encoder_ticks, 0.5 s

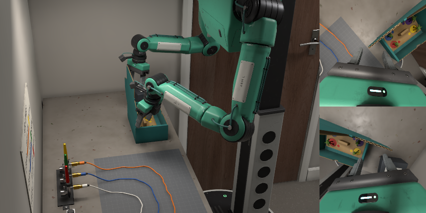R joints -15 21 -1 120 23 -94 -16, 384 -315 972, 14 8 -99, 45 -89 -1, 62. L joints 16 21 -55 109 24 -80 6, 431 9 972, 20 -28 -94, -79 -61 1, 60. Torso joints 922. Base. Camera 825 1594 1966, -24 -84 -49, -96 28 1
1879,2283,2039,3411,2308,975,1871,62,2234,2288,1422,3287,2324,1139,2116,60,922,0,0,2048

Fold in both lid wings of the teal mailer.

1872,2355,2080,3370,2451,1079,1693,62,2248,2253,1417,3272,2304,1068,2159,60,922,0,0,2048
